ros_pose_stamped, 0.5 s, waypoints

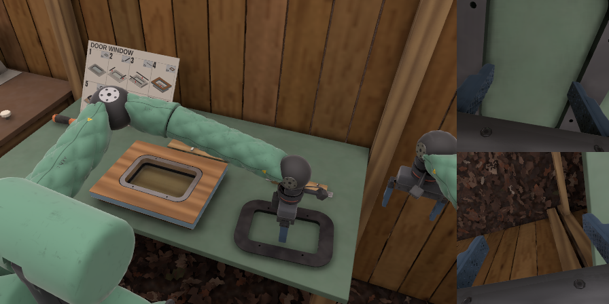R 550 -691 122, 0 0 -100, 27 96 0, 110. L 514 -368 36, 0 0 -100, -99 11 0, 86. Base. Camera -175 -299 870, 76 11 -64, 14 -99 1
right_pose: {position: {x: 0.5505, y: -0.6909, z: 0.1222}, orientation: {x: 0.134, y: 0.991, z: -0.001, w: 0.000}}
right_gripper: {position: 0.1100}
left_pose: {position: {x: 0.5144, y: -0.3679, z: 0.0355}, orientation: {x: -0.667, y: 0.745, z: 0.001, w: 0.000}}
left_gripper: {position: 0.0859}
base: {forward: 0.0000, left: 0.0000, turn_left: 0.000}

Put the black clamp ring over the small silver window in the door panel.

right_pose: {position: {x: 0.5505, y: -0.6911, z: 0.1219}, orientation: {x: 0.134, y: 0.991, z: 0.001, w: 0.001}}
left_pose: {position: {x: 0.5144, y: -0.3687, z: 0.0207}, orientation: {x: -0.667, y: 0.745, z: 0.001, w: 0.000}}
